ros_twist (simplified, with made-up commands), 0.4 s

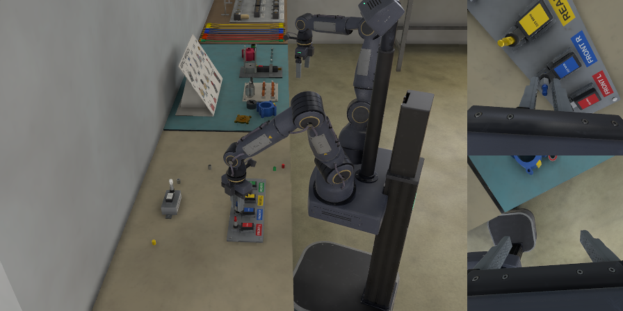R 377 -389 246, 0 0 -100, 0 -100 0, 110. L 353 389 46, 0 0 -100, -94 35 0, 22. Base. Camera -231 1576 1177, 37 -74 -57, -90 -43 -3

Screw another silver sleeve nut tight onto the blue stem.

right_twist: {linear: {x: 0.000, y: 0.000, z: 0.000}, angular: {x: 0.00, y: 0.00, z: 0.00}}
right_gripper: {position: 0.110}
left_twist: {linear: {x: -0.001, y: -0.001, z: 0.001}, angular: {x: 0.01, y: -0.02, z: 0.42}}
left_gripper: {position: 0.007}
cmd_vel: {linear: {x: 0.000, y: 0.000}, angular: {z: 0.000}}
